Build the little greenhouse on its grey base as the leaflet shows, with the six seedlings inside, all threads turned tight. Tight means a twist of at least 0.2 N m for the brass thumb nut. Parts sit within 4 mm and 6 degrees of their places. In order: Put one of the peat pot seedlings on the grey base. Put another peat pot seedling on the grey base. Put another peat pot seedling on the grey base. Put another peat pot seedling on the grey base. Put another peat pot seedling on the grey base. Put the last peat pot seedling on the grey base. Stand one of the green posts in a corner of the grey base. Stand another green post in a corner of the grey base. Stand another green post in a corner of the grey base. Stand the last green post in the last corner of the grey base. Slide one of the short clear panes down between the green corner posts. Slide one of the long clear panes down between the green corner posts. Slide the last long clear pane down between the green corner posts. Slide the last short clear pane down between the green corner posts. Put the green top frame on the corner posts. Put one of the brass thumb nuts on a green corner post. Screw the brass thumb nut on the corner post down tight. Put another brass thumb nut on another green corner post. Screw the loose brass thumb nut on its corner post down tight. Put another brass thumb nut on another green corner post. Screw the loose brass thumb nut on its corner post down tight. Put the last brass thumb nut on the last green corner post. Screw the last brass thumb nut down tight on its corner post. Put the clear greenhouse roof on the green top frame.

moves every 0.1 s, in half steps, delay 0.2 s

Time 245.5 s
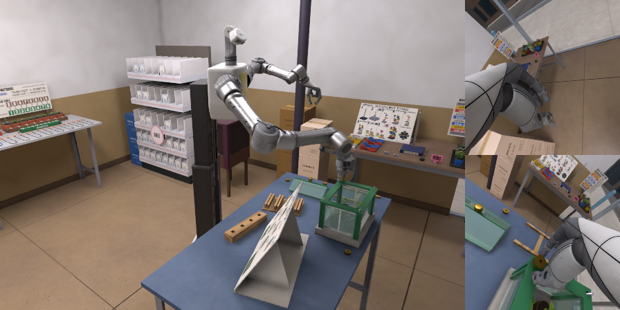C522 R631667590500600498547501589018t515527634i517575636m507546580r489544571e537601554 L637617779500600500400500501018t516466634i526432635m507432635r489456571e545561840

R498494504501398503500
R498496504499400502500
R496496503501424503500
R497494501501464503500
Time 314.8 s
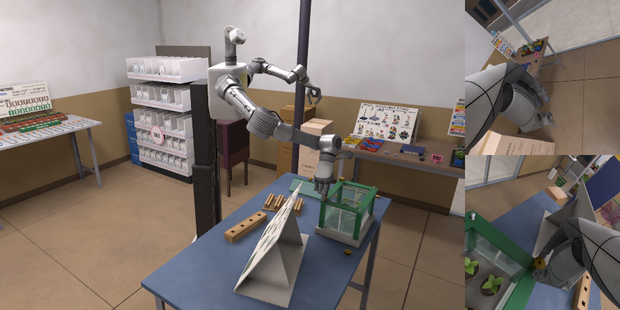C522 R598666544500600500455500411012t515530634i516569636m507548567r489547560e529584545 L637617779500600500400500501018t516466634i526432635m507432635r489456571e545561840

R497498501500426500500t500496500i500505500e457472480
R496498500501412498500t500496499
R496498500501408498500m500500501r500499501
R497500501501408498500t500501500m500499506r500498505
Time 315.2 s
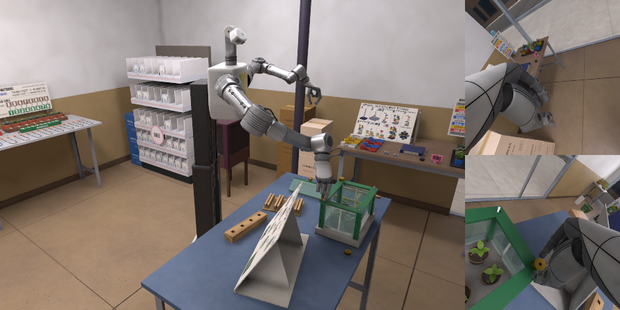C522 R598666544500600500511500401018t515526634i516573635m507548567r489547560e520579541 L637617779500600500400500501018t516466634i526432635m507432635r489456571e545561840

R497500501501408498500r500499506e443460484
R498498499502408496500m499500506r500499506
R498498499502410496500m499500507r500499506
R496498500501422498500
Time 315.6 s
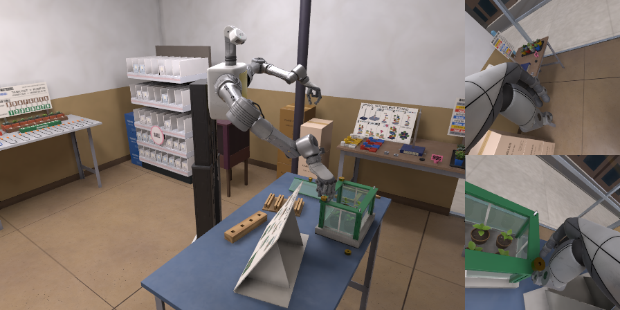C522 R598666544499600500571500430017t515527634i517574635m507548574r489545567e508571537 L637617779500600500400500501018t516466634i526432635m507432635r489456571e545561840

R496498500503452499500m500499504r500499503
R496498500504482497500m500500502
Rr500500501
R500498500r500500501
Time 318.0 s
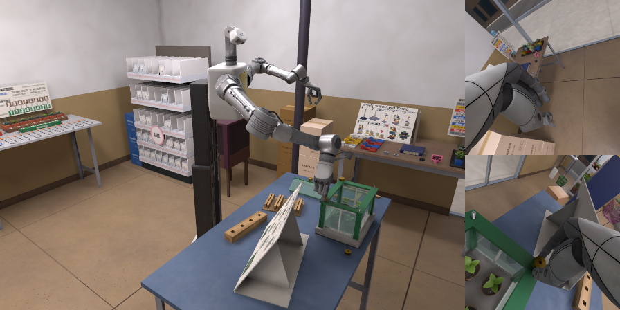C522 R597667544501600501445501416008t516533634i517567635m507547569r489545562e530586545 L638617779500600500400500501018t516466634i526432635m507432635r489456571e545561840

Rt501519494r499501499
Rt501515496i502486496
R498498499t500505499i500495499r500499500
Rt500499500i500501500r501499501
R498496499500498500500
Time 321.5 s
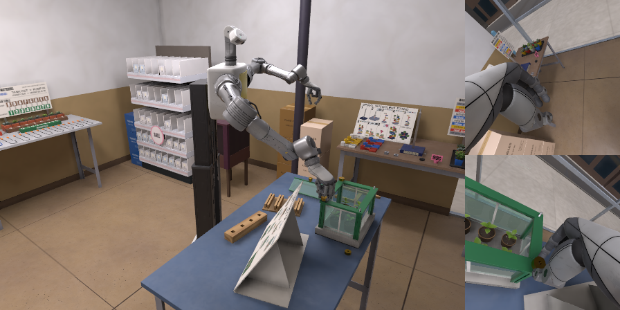C522 R597667543501600502546501411008t516532634i518567635m506547576r490543568e512575538 L637617779500600500400500501018t516466634i526432635m507432635r489456571e546561840

R499498502498588504500t502520494m500500497r500500497
R500498500499588502500t502520494m500500497r500501497e565536527
R500498500499588502500t502520494m500500497
R499498502498568504500t502520494m500500497r499501498
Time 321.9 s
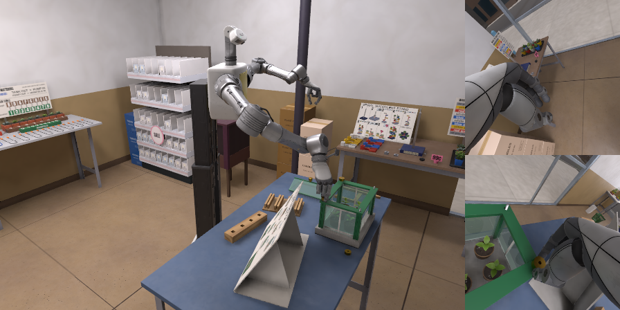C522 R597667544501600501482501402008t516532634i518567635m507547572r490543564e524583542 L637617779500600500400500501018t516466634i526432635m507432635r489456571e545561840

R499498502499534502500t502520494m500501497r499501498
Rt502519494
Rt502519494r500502499
Rt502519494
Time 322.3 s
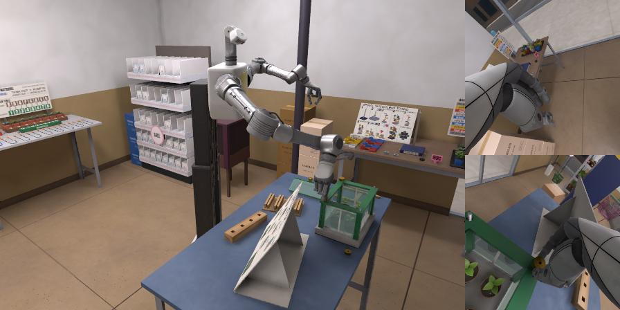C522 R597667544501600500446501416009t516532634i518567635m507548569r489545561e530586545 L638617779500600500400500501018t516466634i526432635m507432635r489456571e545561840

R498498499t501510497i501491497r500501500
Rt500501500i500500501r500499500
R498496499500498500500t500499500i500501500
R498494499500496500500
R498496499500482500500t500499500i500500499e497488496
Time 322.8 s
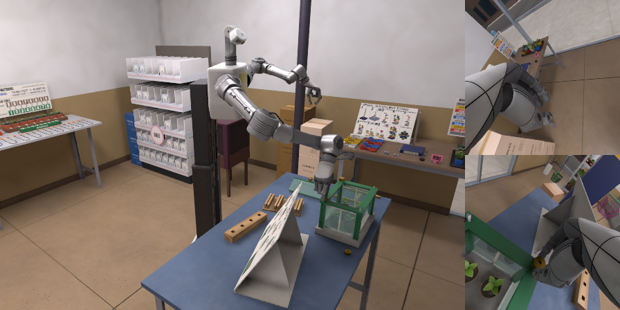C522 R597667544501600500446501416011t515531634i518568636m507548568r489546561e530586545 L637617779500600500400500501018t516466634i526432635m507432635r489456571e545561840

R498496499500456500500i500501500
R497498501500434500500t499497500i500504500
R496500500500418500500
R496498500501408498500t499497500i500502500e439466475
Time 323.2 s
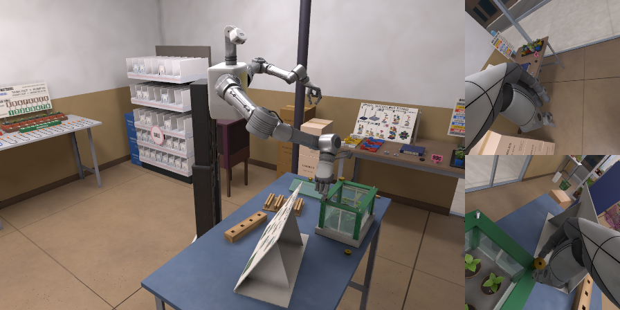C522 R598666544500600500466500406013t515530634i518570635m507548568r489545560e526583543 L637617779500600500400500501018t516466634i526432635m507432635r489456571e545561840

R496500500501404498500t500499500i500501500m500499504r500499504
R496500500501404498500i499501500m500499507r500499506
R497498501502406496500m500498508r500499506e439458484
R497498501502406496500i499501500m500500507r500499506
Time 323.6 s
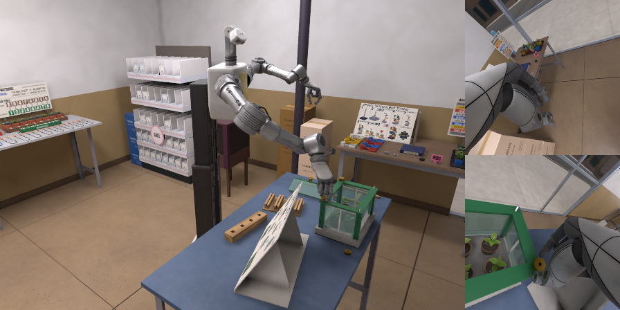C522 R598666544499600500533500406017t515527634i518573635m507547570r489544562e512575538 L637617779500600500400500501018t516466634i526432635m507432635r489456571e545561840

R496498500501408498500m500500505r500499505
R494498499501430498500
R496498500504466497500m500501502r500500502
hold
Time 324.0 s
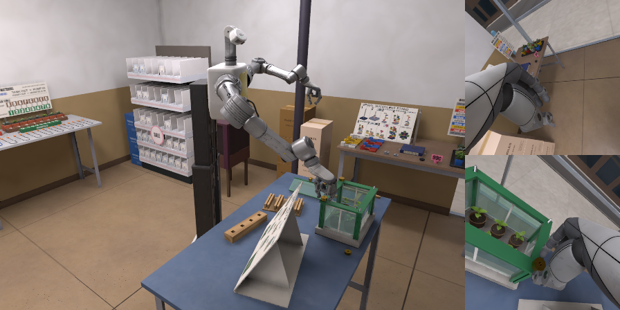C522 R597666544499600499585500447017t515527634i517574635m507546578r489543570e503568536 L637617779500600500400500501018t516466634i526432635m507432635r489456571e545561840

hold
Rm500500501
hold
Rt500503500i499499500
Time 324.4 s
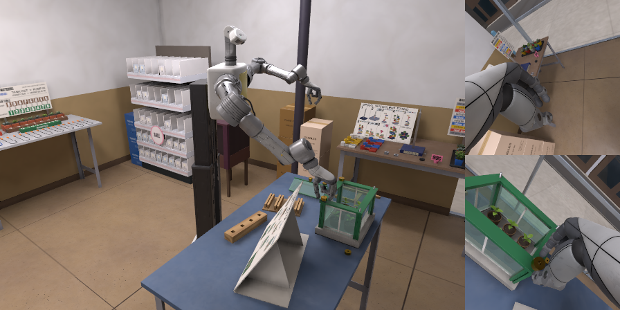C522 R597666544500600501589500454017t515527634i517574635m507547580r489543571e502568536 L637617779500600500400500501018t516466634i526432635m507432635r489456571e546561840

R498500499t501506500i500496500
R500502500i500495500
R499502502t501505500i500495500
R499500502500502500500t501505500i500495500
R497500501500504500500t500501500i500499500
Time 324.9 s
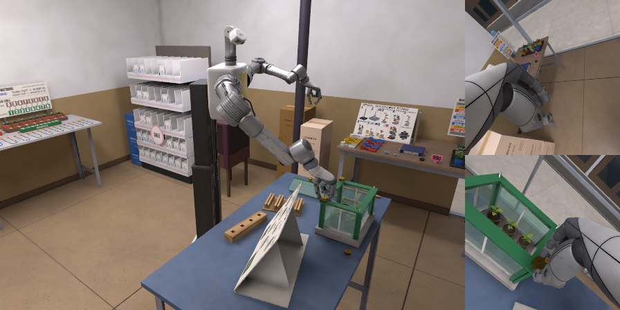C522 R597667544500600501589500454011t515532635i516570636m507547580r489543571e502568536 L637617779500600500400500501018t516466634i526432635m507432635r489456571e545561840

R497500501498510499500t500508498i501492498m500500499r500500499
R497500501500532500500t501516495i502485495m500500496r500500497
R500500500500556500500t502521493i503481493e529518504
R500498500500576500500t502520493m500500496r500500497
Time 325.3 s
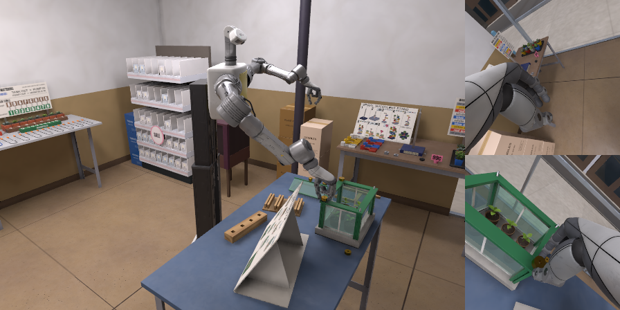C522 R597667543500600500586500448009t516533635i517569636m507547580r489543571e503569536 L637617779500600500400500501018t516466634i526432635m507432635r489456571e545561840

R499498502499588502500t502521493i503480493m500500497r500500497
R499498502499594502500t502521493m500500497r500500497e566542516
R500498500499596502500t502521493i503481494m500500497r500501497
R500498500499596502500t502521493m500500497r500501497
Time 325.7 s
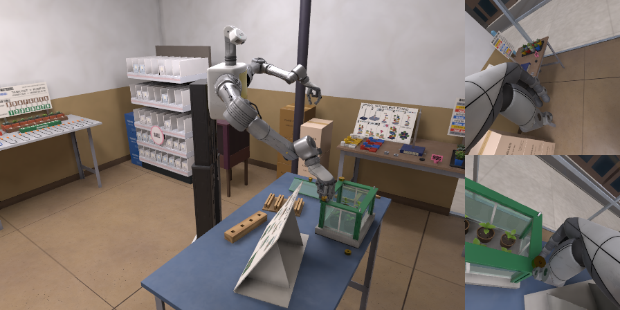C522 R597667544501600501543501410008t516533634i516568635m507547575r489543567e513576538 L637617779500600500400500501018t516466634i526432635m507432635r489456571e546561840

R499498502498594504500t502521493m500500497r500501497e576534528
R497498501498594504500t502521493m500500497r500501497
R500498500499588502500t502521493m500500497
R500498500499556502500t502521493m500501497r500501498
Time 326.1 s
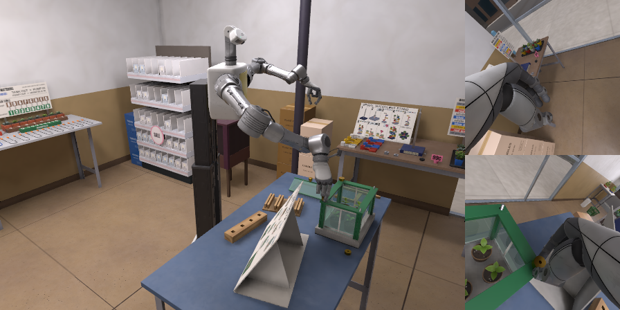C522 R597667544501600501474501403008t516533634i517568635m507547571r489544563e527584543 L637617779500600500400500501018t516466634i526432635m507432635r489456571e545561840

Rt502521493r500501499
Rt501521493r500502499
Rt501521493
Rt501516495i502485495
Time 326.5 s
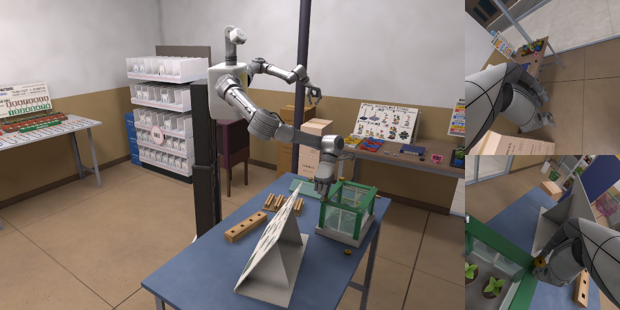C522 R598667544501600500444500417008t516533634i516568635m507548568r489546561e531586546 L637617779500600500400500501018t516466634i526432635m507432635r489456571e545561840

Rt501505499i501495499r500499500
Rt500499500i500501500
R498496499500498500500
R496494498500492500500t500499500i500501500
R496494498500470500500
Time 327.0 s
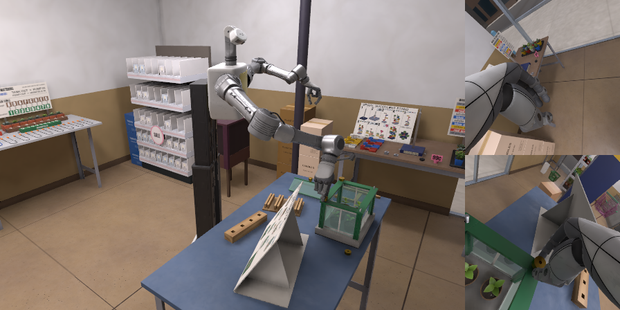C522 R598667544500600500445500417012t515531635i516570636m507548568r489546560e531586546 L637617779500600500400500501018t516466634i526432635m507432635r489456571e545561840

R496498498500444500500t500498500i500503500
R496498500501424498500t500496500i500504500m500499503r500499503
R496498500501414498500t500496499m500500505r500498506e451464477
R496500500501410498500t500496499m500500507r500498508
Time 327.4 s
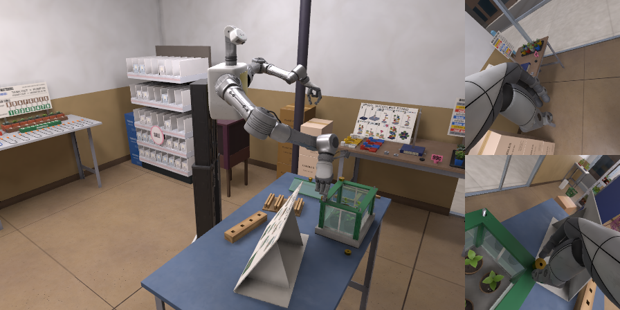C522 R598666543500600500486500401016t515528635i516573636m507548569r489545562e524583542 L637617779500600500400500501018t516466634i526432635m507432635r489456571e545561840

R497500501501408498500t500499500m500500507
R497500501501406498500m499501504r500500505
R497498501501408498500m499500502r500500503
R497498501501412498500t500501500m500500502e449462489
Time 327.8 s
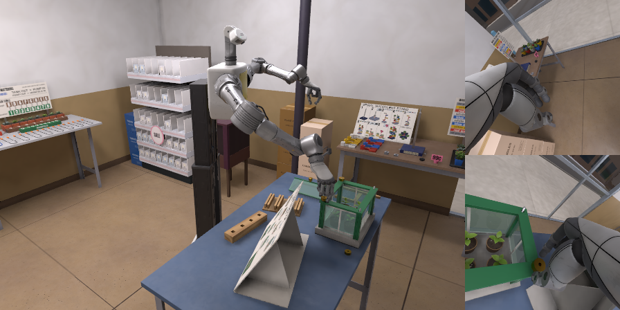C522 R598666543499600500552500415019t515526634i517574636m507548577r489544570e512575538 L637617779500600500400500501018t516466634i526432635m507432635r489456571e545561840

R496498500502420496500m500500502
R496498500502450496500m500500502r500500501
Rm500500502
R498498499
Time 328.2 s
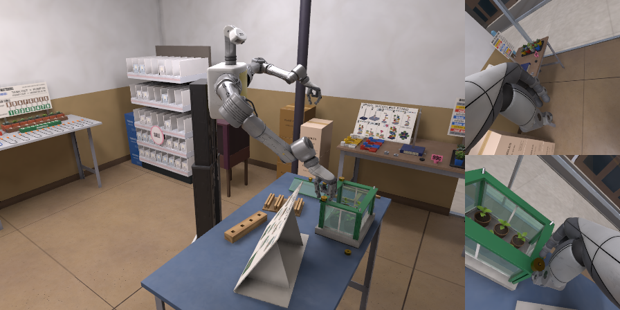C522 R597666544500600499585500447018t515527634i517574636m507548578r489544571e503569536 L637617779500600500400500501018t516466634i526432635m507432635r489456571e545561840

Rm500499501
hold
hold
hold
R499498502
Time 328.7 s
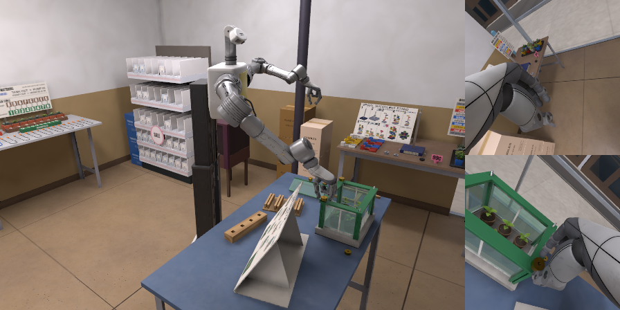C522 R597666543500600500585500447017t515527634i517574636m507547580r489544572e503568536 L637617779500600500400500501018t516466634i526432635m507432635r489456571e546561840

hold
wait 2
R497502501t501504500i500496500
R496506503t501505500i500494500
Rt501505500i500494500
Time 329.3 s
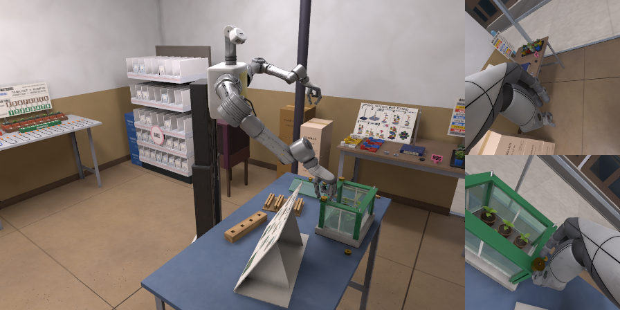C522 R598667544500600500585500447015t515528634i517572636m507547580r489544572e503569536 L637617779500600500400500501018t516466634i526432635m507432635r489456571e546561840

Rt501504500i500494500
R498498499500504500500t500500499i500498500
R497498501500510500500t501507498i501491497m500500499r500500499
R497498501500532500500t501515496i502485495m500500497r500500497
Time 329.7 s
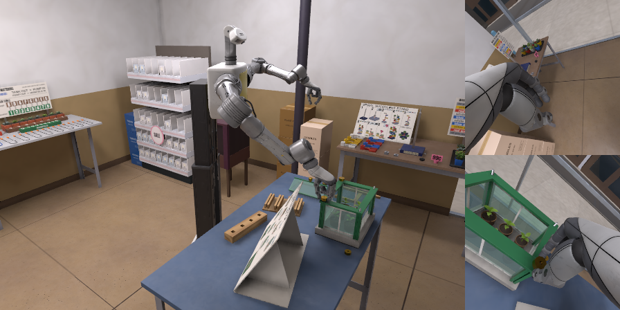C522 R598667544500600500584500446011t515531634i517568636m507547580r489544572e503569536 L637617779500600500400500501018t516466634i526432635m507432635r489456571e546561840

R498498499500556500500t502521494i503480493
R499498502500574500500t502521494i503482494m500500496r500500497e545526508
R499498502500582500500t502521493i503481493m500500497r500500497
R499498502499586502500t502521493m500500497r500500497
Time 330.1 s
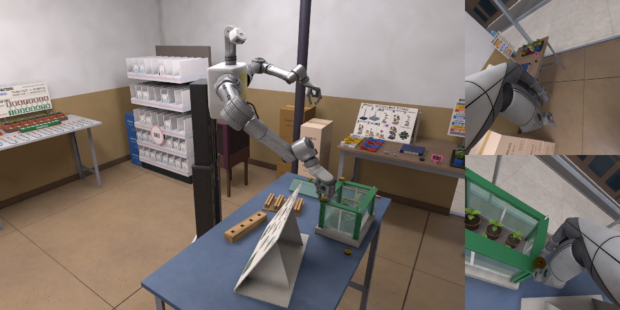C522 R597667544501600501559500419009t515532634i517566635m507547577r489544569e508573537 L637617779500600500400500501018t516466634i526432635m507432635r489456571e546561840

R497498501499588502500t502520494m500500497r500500497
R497498501499588502500t502520494m500500497r500501497e571534524
R499498502501588503500t501520494m500500497r500501497
R499498502500588504500t502521493m500500497r500501497
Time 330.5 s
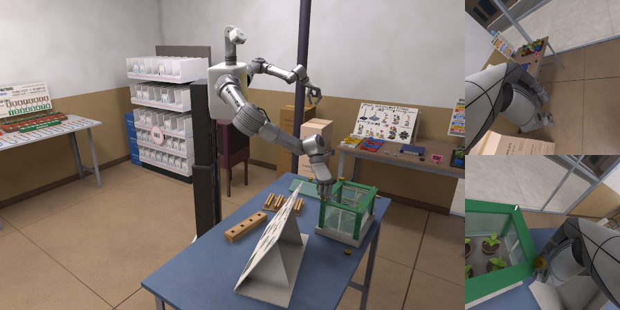C522 R597667543502600501498501400009t515532634i517566635m507547573r489544565e520581541 L637617779500600500400500501018t516466634i526432635m507432635r489456571e545561840

R499498502500582504500t502521493m500500497r500501497
R499498502499552502500t501520493m500501497
R497496501499520502500t501520493r500501498
Rt501520494r500501499
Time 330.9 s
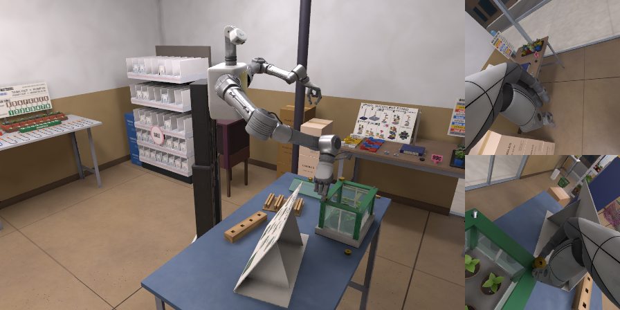C522 R597667544501600501447501415009t516532634i517566635m507547569r489545561e530587545 L638617779500600500400500501018t516466634i526432635m507432635r489456571e545561840

Rt501520494m500501499
Rt501520494
Rt501521493
R500496500t501521493
Rt501520493
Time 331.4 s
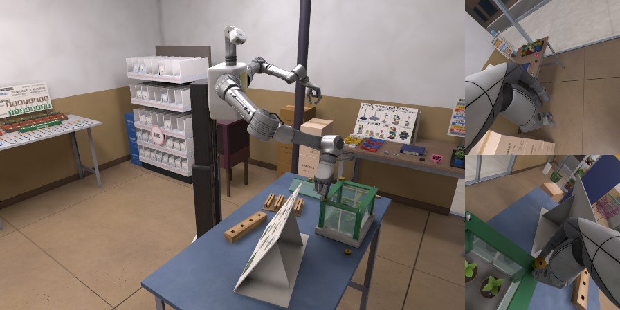C522 R597667544500600500445500416009t516532634i517566635m507549568r489546560e530587546 L637617779500600500400500501018t516466634i526432635m507432635r489456571e545561840

R498496499t501520494
Rt501520494
Rt501520494
Rt501521493
Rt501511497i502490497
Rt500501500i500500501
R497494501500498500500t500499500i500501500
R497492501500496500500
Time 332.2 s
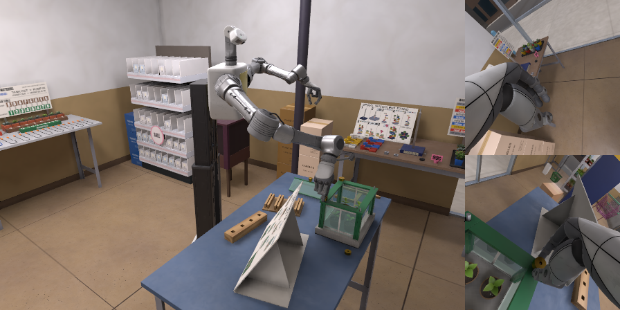C522 R597667544500600500445500416010t515531634i517567636m507549568r489546560e530587546 L637617779500600500400500501018t516466634i526432635m507432635r489456571e545561840

R497494501500482500500t500499500i500500499
R497496501501456498500t500499500
R497498501501434498500t499495500i499505500m500500501e463474481
R496498500498420499500t499496500i499506500m500500502r500498505
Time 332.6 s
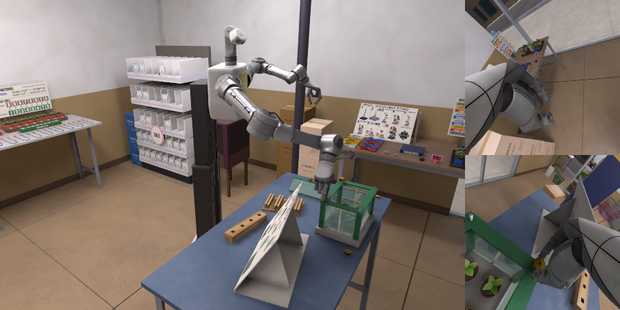C522 R598666544500600501460501408013t515530634i517569636m507549567r489546560e527585544 L637617779500600500400500501018t516466634i526432635m507432635r489456571e545561840

R496498500498412499500i500505500m500498507r500497507
R496500500501408498500t500501500m500497507r500498508
R497500501501408498500m500499508r500499506e440458480
R497500501501410498500i500499500r500500504
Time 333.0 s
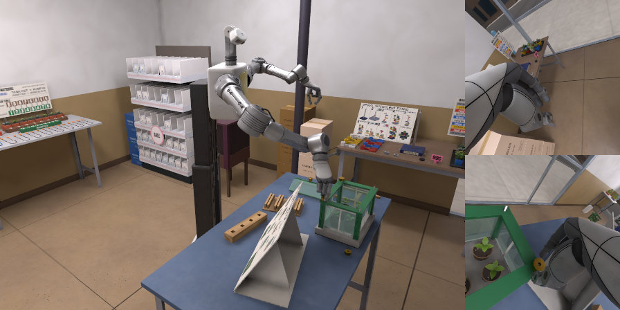C522 R598666544499600500514500401019t514526634i516575636m507548572r489544565e516578539 L637617779500600500400500501018t516466634i526432635m507432635r489456571e545561840

R497498501504410497500m499501504r500500503
R496498500504412497500
R496498500502434496500m500500502
R496498498501468498500
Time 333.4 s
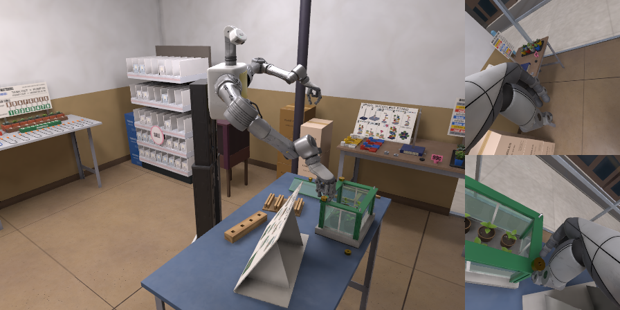C522 R598666544499600500573501431017t515527634i516574636m507547578r489543571e504570536 L637617779500600500400500501018t516466634i526432635m507432635r489456571e545561840

R496500498501492498500
Rm500500501
hold
R499500502t501504500i500496500
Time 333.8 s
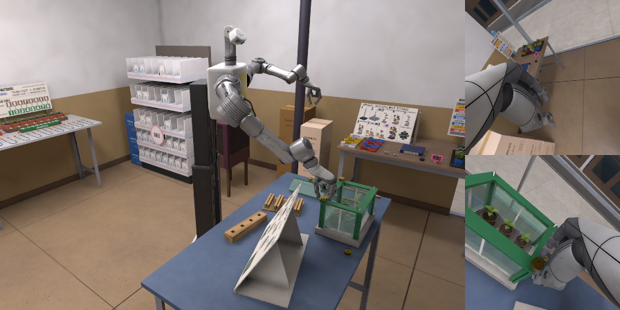C522 R597666544500600500586500449017t515527634i516574636m507547580r489544571e502569536 L637617779500600500400500501018t516466634i526432635m507432635r489456571e546561840

R499504502500496500500t501505500i500494500
R499506502t501505500
Rt501504500i500494500
Rt500500499i500498500
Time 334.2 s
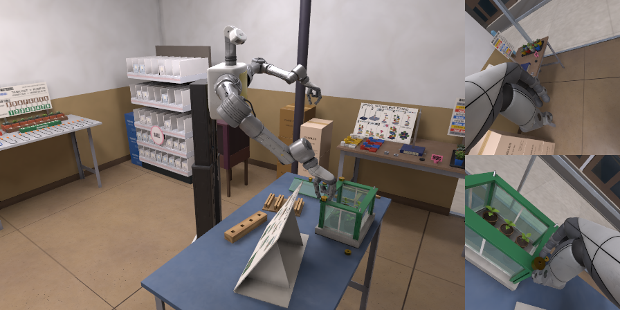C522 R597667544500600500587500450011t515531634i517570636m507547580r489544571e502569536 L637617779500600500400500501018t516466634i526432635m507432635r489456571e545561840

R498498499500504500500t500507498i501491498m500500499r500500499
R498498499500520500500t501515495i502485494m500500496r500500497
R499498502500546500500t502521494i503480493e523512503
R499498502500566500500t502521494i503482493m500500496r500500497
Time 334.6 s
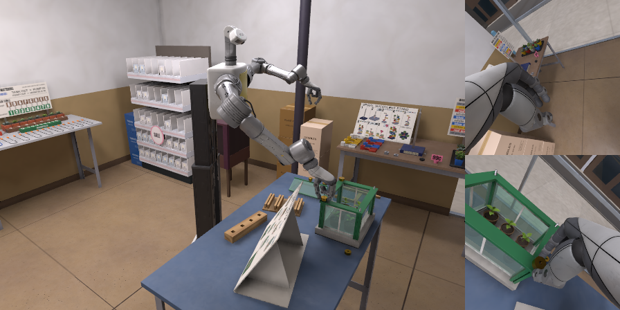C522 R598667544500600500585500448010t515531634i517567636m507547580r489544571e503570536 L637617779500600500400500501018t516466634i526432635m507432635r489456571e545561840

R499498502500580500500t502521494m500500497r500500497
R499498502500586500500t502520494m500500497r500500497
R499498502499588502500t502520494m500500497r500500497e563538517
R499498502499588502500t502520494m500500497r500501497
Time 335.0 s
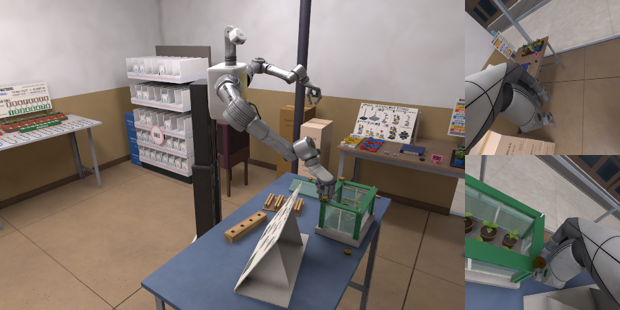C522 R597667544501600501549501413008t516532634i517567635m507547575r489544567e511576538 L637617779500600500400500501018t516466634i526432635m507432635r489456571e546561840

R499498502499588502500t502520494m500500497r500501497
R499498502498588504500t502520494m500500497r500501497e565534527
R497498501498588504500t502520494m500500497r500501497
R499498502499568502500t502520494m500501497
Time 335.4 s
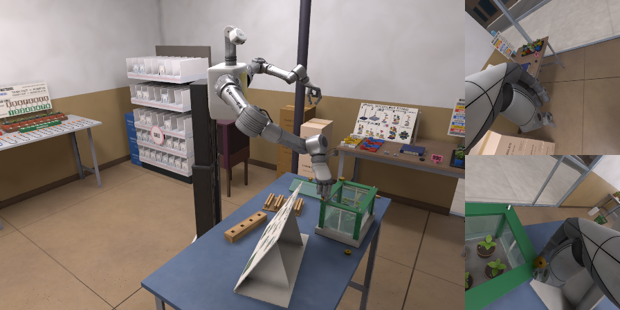C522 R597667544502600501485501401009t516532634i517567635m507547571r489545563e524584542 L637617779500600500400500501018t516466634i526432635m507432635r489456571e545561840

R499498502501534503500t502520494r500501499
Rt501520494i503481494r500501499
Rt501520494
Rt501520494
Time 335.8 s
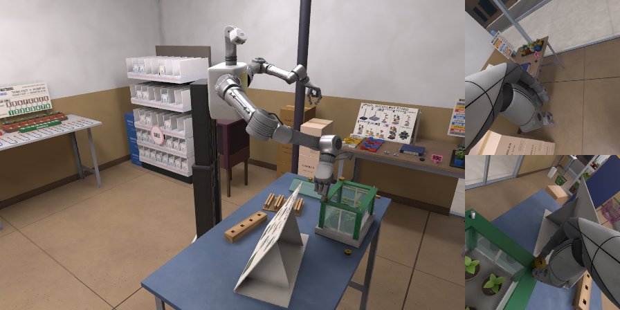C522 R598667544501600501448501414009t516533634i517567635m507548568r489546561e530587545 L637617779500600500400500501018t516466634i526432635m507432635r489456571e545561840

R498498499t501510497i502490497
Rt500500499i500500499
R498496499500498500500t500499500
R498492499500496500500i500501500
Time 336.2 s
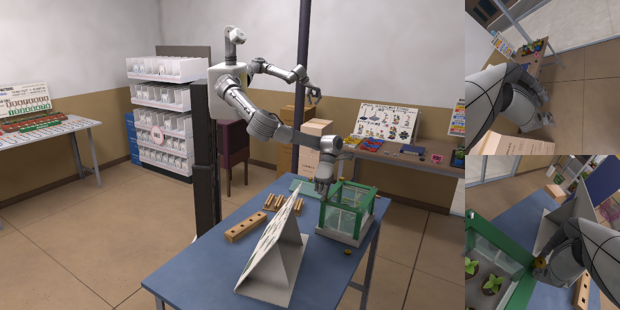C522 R598667544500600501448501414010t515532634i517568635m507548568r489546560e530587545 L637617779500600500400500501018t516466634i526432635m507432635r489456571e545561840

R496492500498482499500t500499500
R497494501498458499500i500501500
R497498501501434498500t500496500i500504500e463474481
R496498498501418498500
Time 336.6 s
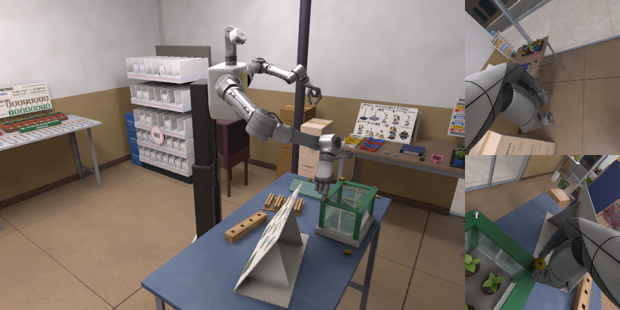C522 R598666544500600500469500405013t515530634i517570635m507548568r489546560e527585544 L637617779500600500400500501018t516466634i526432635m507432635r489456571e545561840

R496498498501410498500
R496500500501408498500t500499500m500499504r500499504
R497500501501408498500i500501500m500499507r500497507e442458481
R497498501501408498500t500501500m500498508r500497507
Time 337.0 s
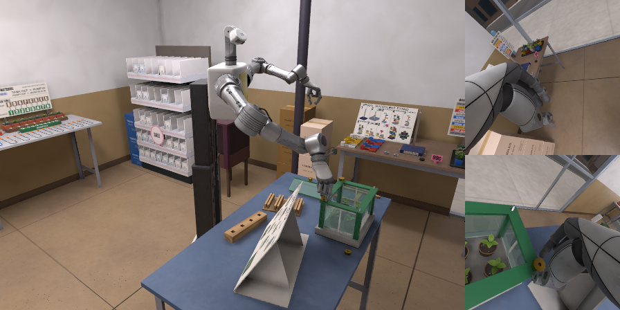C522 R598667544499600500534500406018t515527634i517573635m507548570r489546562e515578539 L637617779500600500400500501018t516466634i526432635m507432635r489456571e545561840

R497498501501412498500m499500507r500499506
R496498500502414496500m499500505r500500505
R496496498502434496500
R496498500502468496500m500500502
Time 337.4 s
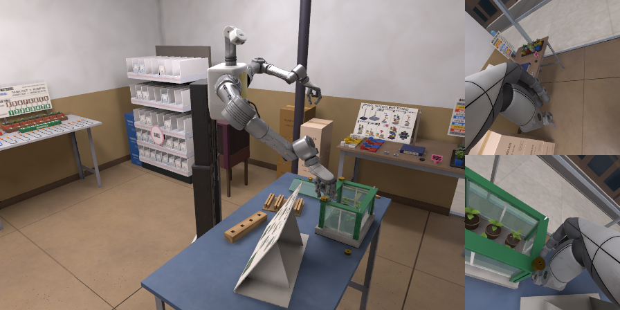C522 R598667544499600499580500440017t515527634i517574636m507547578r489544569e504570536 L637617779500600500400500501018t516466634i526432635m507432635r489456571e545561840

hold
R500498500
hold
R500500500t500503500i499496500
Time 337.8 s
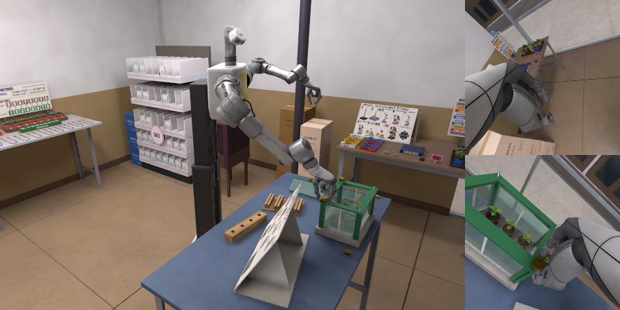C522 R598666544501600500588499452017t515527634i517574636m507546579r489544571e502569536 L637617779500600500400500501018t516466634i526432635m507432635r489456571e546561840

R500502500t501505500i500495500
R500504500i500495500
Rt501504500i501494500
Rt500498500i500495500
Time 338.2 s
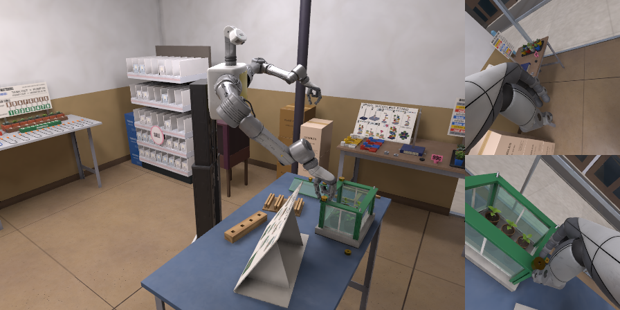C522 R598667544501600500588499452011t515531634i517570636m507547579r489544571e502569536 L637617779500600500400500501018t516466634i526432635m507432635r489456571e545561840

R497498501t500499500i500499500
R497498501500502500500t501508498i501493498r500500499
R497498501500506500500t502518495i502487495m500500497r500500497
R497498501500520500500t502522493i503481493
